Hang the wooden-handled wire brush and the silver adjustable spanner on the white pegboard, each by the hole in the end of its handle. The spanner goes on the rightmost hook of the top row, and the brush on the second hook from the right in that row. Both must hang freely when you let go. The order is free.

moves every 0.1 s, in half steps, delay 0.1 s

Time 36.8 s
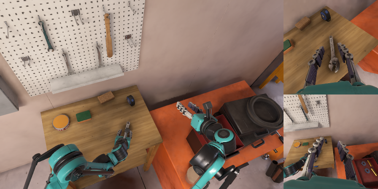C556 R564692362472550582595525517049e504666235 L499800374510570571599500487048e452678295

R498544499e503550503 L498542499e498548499
R498542499e503550503 L498542499e498548499
R498544499e503550503 L498544499e498550501
R498544499e503550503 L498546499e500550500
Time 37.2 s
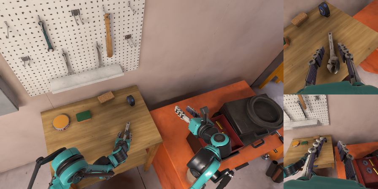C556 R564700362472550582595525517049e504674236 L498809374510570571599500487048e452687295

R496540499e503550503 L498540499e495546497
R496526499e503544503 L499528498e491536492
Le492522494
R497500497
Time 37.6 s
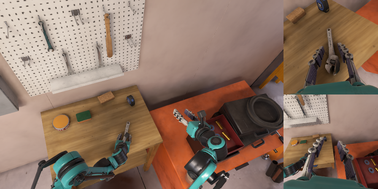C556 R564706362472550582595525517049e505682236 L499815374510570571599500487049e451693294

hold
hold
hold
hold
